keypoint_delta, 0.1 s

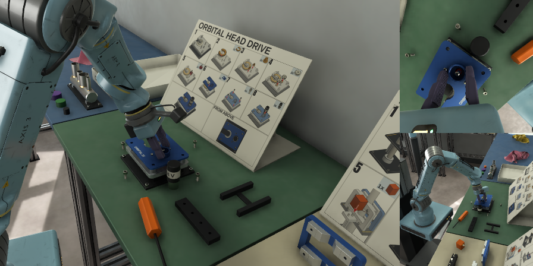R -65 471 682, 42 90 -8, -18 0 -98, 36. Base. Camera 542, 3 52 85, 100 -5 0

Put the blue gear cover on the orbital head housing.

R496485496494502504497502503 B500500500
